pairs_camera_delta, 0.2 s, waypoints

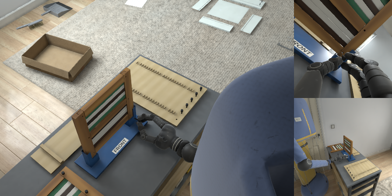R -24 108 1364, -78 -45 44, 45 -88 -10, 0, tips 0 -12 176, 15 13 179, -15 4 176. Base. Camera 1189, -2 -65 -76

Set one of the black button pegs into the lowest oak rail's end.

position x=-3 y=-1 z=+1 rotation rx=-1.3 ry=-1.0 rz=+1.6 thumb thumb_x=+0 thumb_y=+7 thumb_z=-3 index index_x=+0 index_y=-12 index_z=-5 middle middle_x=+0 middle_y=+0 middle_z=+0 | base forward=+0 left=+0 turn_left=+0.0
